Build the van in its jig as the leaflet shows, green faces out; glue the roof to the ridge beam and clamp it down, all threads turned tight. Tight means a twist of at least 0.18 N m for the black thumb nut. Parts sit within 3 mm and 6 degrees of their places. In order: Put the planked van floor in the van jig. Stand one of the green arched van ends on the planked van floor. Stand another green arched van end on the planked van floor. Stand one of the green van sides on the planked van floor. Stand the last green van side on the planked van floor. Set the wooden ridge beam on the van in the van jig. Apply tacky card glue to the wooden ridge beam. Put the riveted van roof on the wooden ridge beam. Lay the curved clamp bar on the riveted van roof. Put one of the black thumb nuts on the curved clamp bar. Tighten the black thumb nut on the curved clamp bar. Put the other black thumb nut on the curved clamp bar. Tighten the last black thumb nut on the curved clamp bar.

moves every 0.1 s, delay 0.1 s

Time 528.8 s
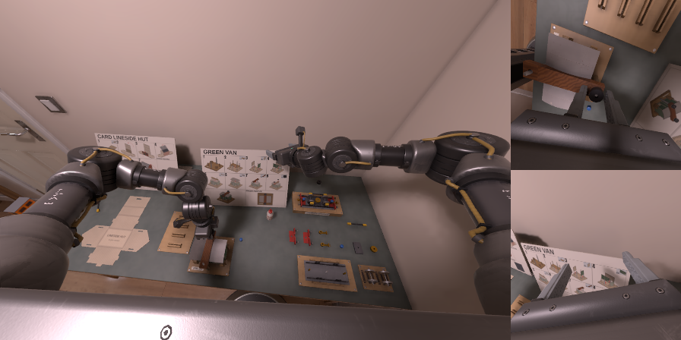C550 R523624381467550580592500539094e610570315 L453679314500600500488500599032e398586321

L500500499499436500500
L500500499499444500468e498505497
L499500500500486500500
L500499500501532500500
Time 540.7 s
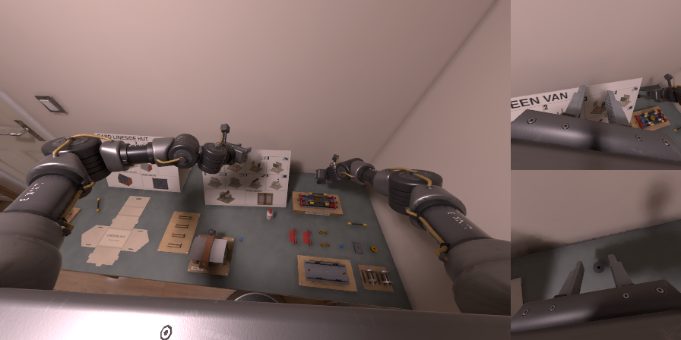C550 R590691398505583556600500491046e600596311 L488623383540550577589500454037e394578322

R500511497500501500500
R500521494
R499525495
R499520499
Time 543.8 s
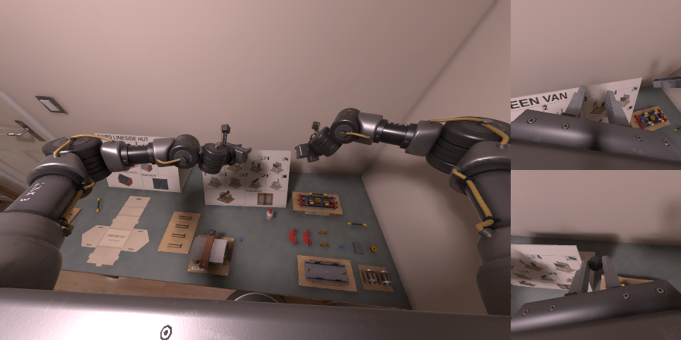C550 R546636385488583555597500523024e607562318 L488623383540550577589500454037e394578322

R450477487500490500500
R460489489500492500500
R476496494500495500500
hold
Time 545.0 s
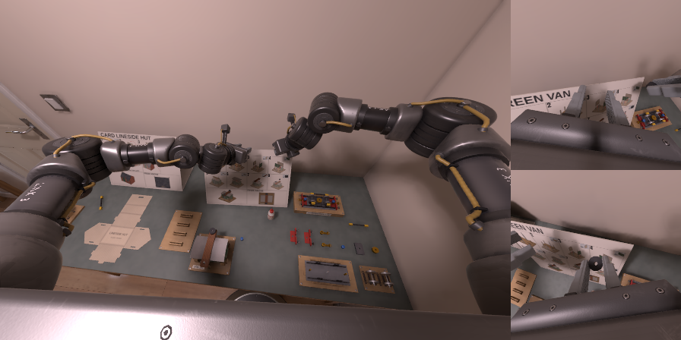C550 R523626379479583552593500538024e594556322 L488624382540550577589500454037e394578320

R496497496 B472499557
B468498565
L498499498 B465498571
R500500500 B463497574
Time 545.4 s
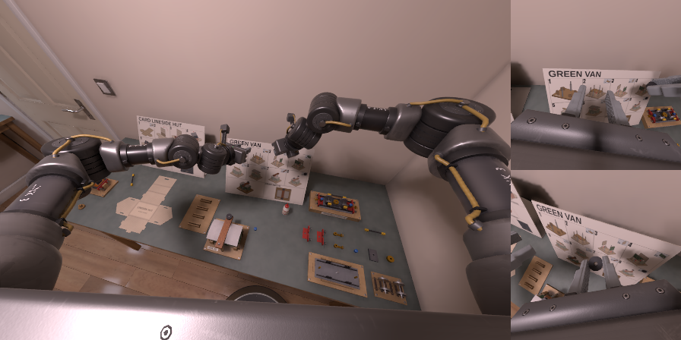C550 R523626379479583552592500538024e595556323 L488623383540550577589500454037e394578321

B462497576
B462497575
B464497570
B467498565
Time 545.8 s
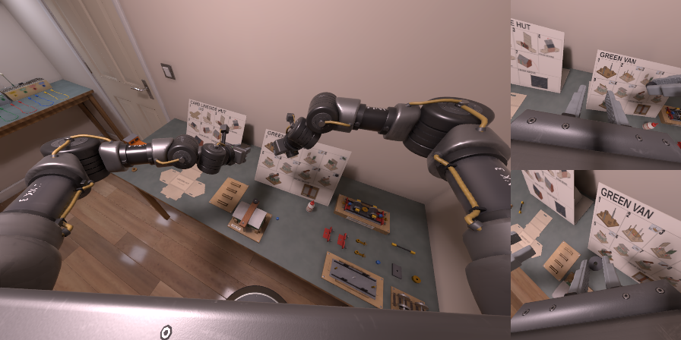C550 R523626379479583552593499538024e594556323 L487623382540550577589500454037e394578321

B471498555
B476499546
R503501501 L504500502 B482499534
B488499522
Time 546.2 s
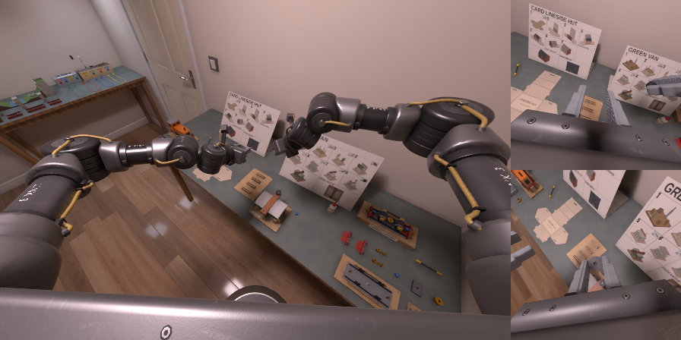C550 R523626379479583552593499538024e595556324 L488623383540550577589500454037e394578322

R503501502 L503501502 B495499511
R503501501 L502501502500500500500
hold
hold
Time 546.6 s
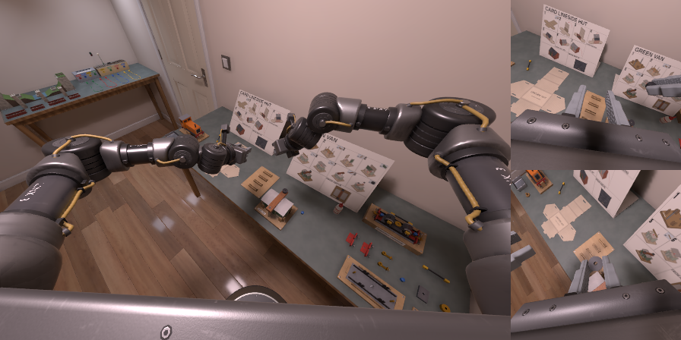C550 R524626379479583552593499538024e595556324 L488623383540550577589500454037e394578322

L500500499
hold
hold
hold
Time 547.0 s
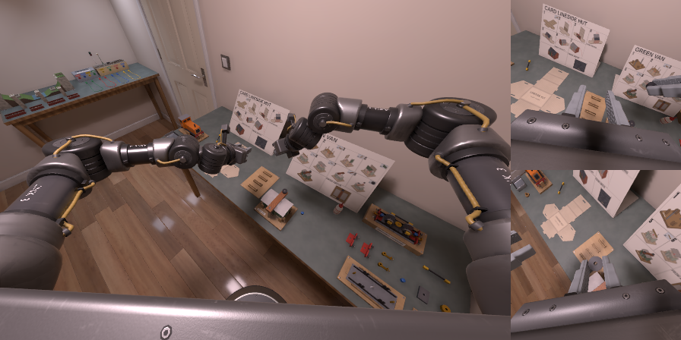C550 R524626379479583552593500538024e595556323 L488623383540550577589500454037e394578321

hold
R498513491500503500500
R495526479500505500500
R492540468500508500500
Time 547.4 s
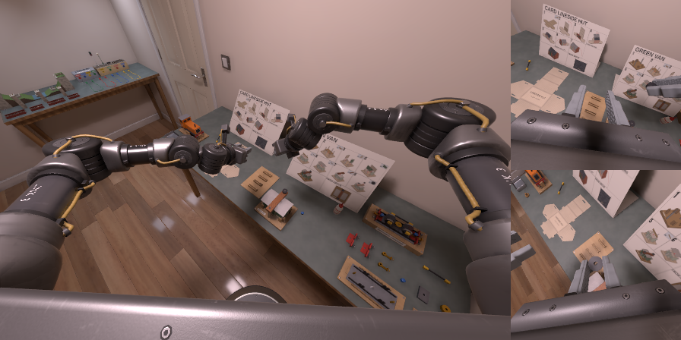C550 R523628378480583552593500537024e594557323 L488623383540550577589500454037e394578321

R491546463500510500500
R490552459500511500500
R490553459500511500500
R490553459499511500500
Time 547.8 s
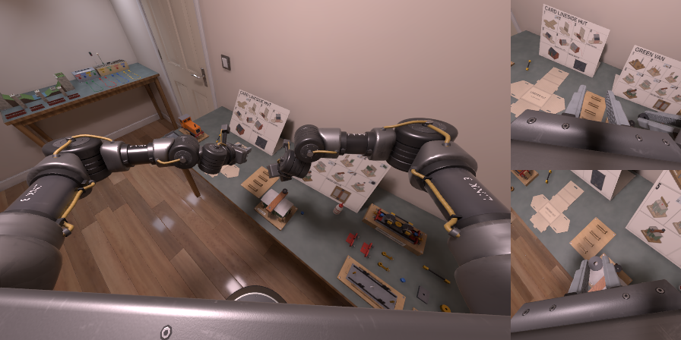C550 R520646364487583554597500524024e589570324 L488623383540550577589500454037e394578322

R490550461499511500500
R492541467500509500500
R494531475500506500500e478524494
R496519485500504500500
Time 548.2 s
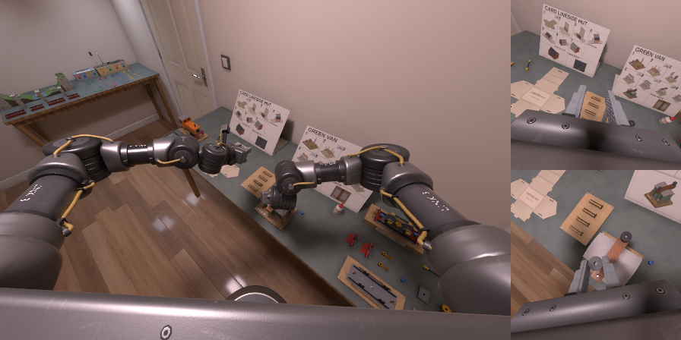C550 R516666348495583555600500510024e578586322 L488623383540550577589500454037e394578321

R498509493
R500503497
hold
hold
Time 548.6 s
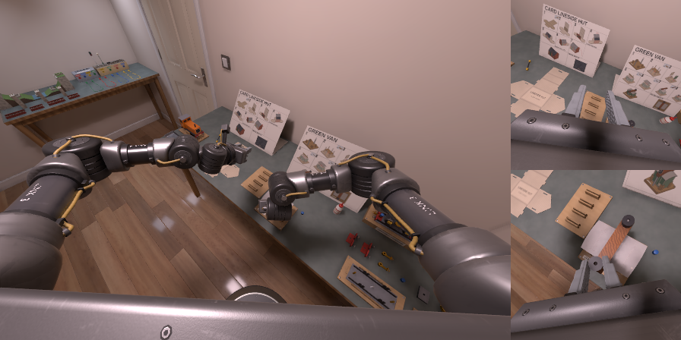C550 R515671344497583555600500506024e574590321 L488623383540550577589500454037e394578321

hold
hold
R500501499
R501502497499500500500
R501507497
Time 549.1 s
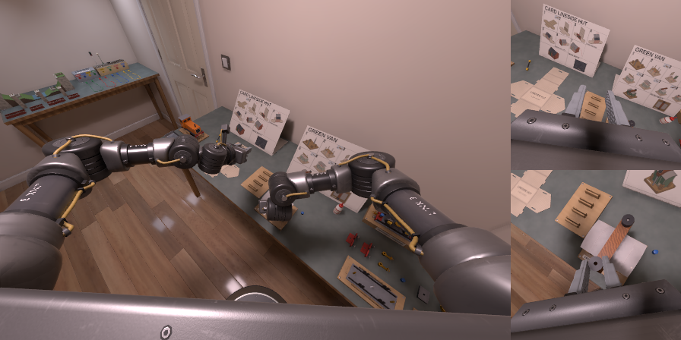C550 R515671344497583555600500506024e574590321 L488623383540550577589500454037e394578321

R501510498
R500509499
R500505500
R499504500
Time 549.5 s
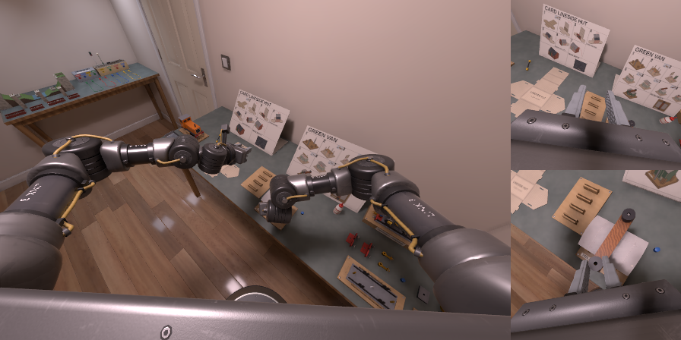C550 R515675343497584555600500506024e575592320 L488623383540550577589500454037e394578321

R500504500
R500504500
R500504500
R500504499
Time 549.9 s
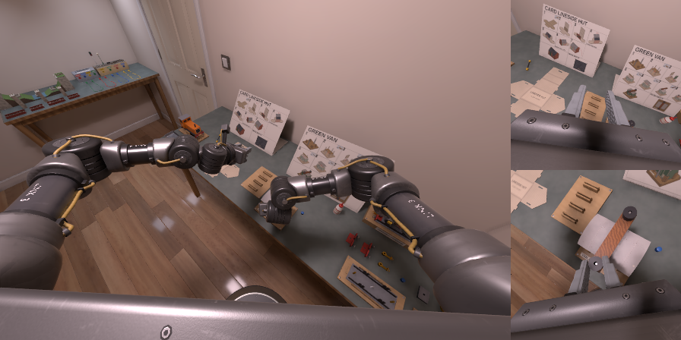C550 R515676343497584555600500506024e575593320 L488623383540550577589500454037e394578321

R500504499
hold
hold
hold
R500501500499500500512
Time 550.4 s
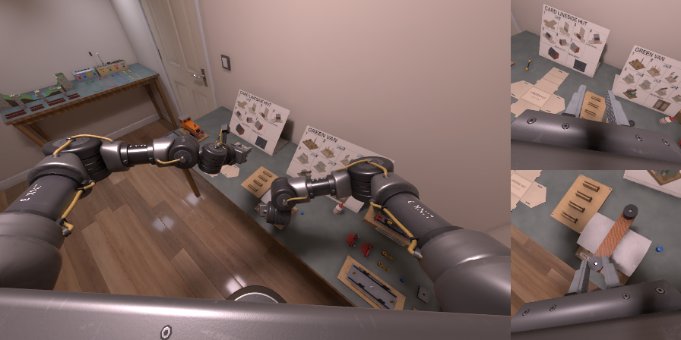C550 R515677343497584555600500506024e575594319 L488623383540550577589500454037e394578322

hold
R500501500500500500500
R500501500
R500496500
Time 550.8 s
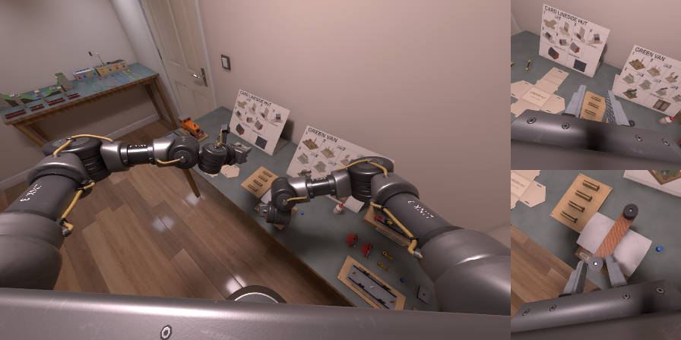C550 R515678343497584555600500506036e575594319 L488623383540550577589500454037e394578321

R500487500
R500479500499495497500
R500475499496486491500e494474511
R500478500494477486500e490460515
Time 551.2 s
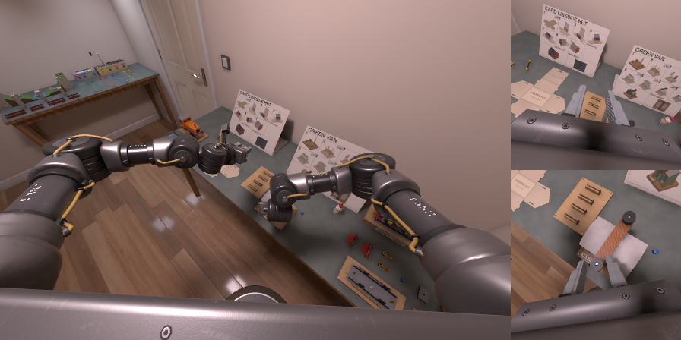C550 R515672343496584554599497511036e575591320 L488623383540550577589500454037e394578321

R500486500492468481500e489461513
R500495500490462479500e493470509
R500499499489460480500
R501500500489458482500
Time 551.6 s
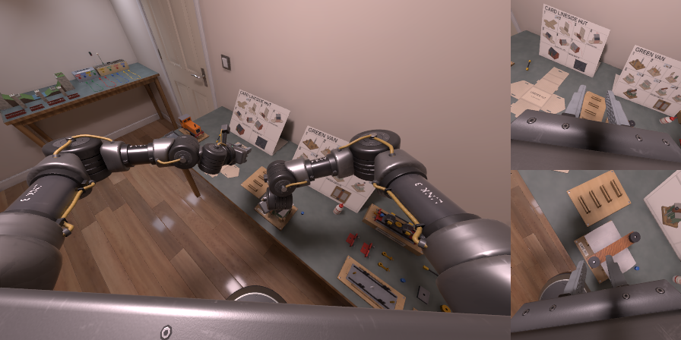C550 R516667343497591542580477556036e571577325 L488623383540550577589500454037e394578321

R500500500490457484500e499489502
R500501500490457486500
R500503499489457487500
R500503499489456489500
